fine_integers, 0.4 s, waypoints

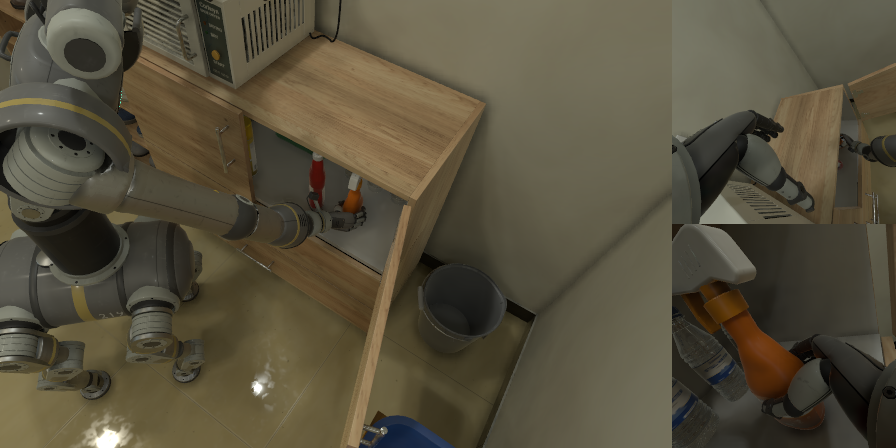R 758 55 566, 51 76 -39, 83 -56 0, 49, tips 13 8 105, 17 70 105, 3 70 106, -11 70 102, -24 67 92. L 494 108 1180, 0 0 -100, -100 0 0, 81, tips 13 10 103, 18 -89 104, 3 -90 105, -11 -90 102, -24 -88 86. Camera 489 -702 1581, 16 56 -81, 98 -20 6
75754,5468,56577,-19928,-10628,-13193,4946,1292,796,10472,1746,6987,10549,318,7016,10563,-1069,7013,10217,-2374,6748,9171,49433,10827,117993,22222,-22189,-10,8060,1262,1034,10330,1773,-8901,10426,335,-8950,10526,-1054,-9013,10209,-2358,-8788,8573

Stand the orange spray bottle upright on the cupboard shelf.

74946,4211,56605,-19922,-10629,-13198,7254,1286,-200,10416,1748,8326,10553,316,8249,10566,-1071,8308,10222,-2391,8171,8924,49420,10824,118029,22225,-22194,-4,8060,1262,1034,10330,1773,-8901,10426,335,-8950,10526,-1054,-9013,10209,-2358,-8788,8574
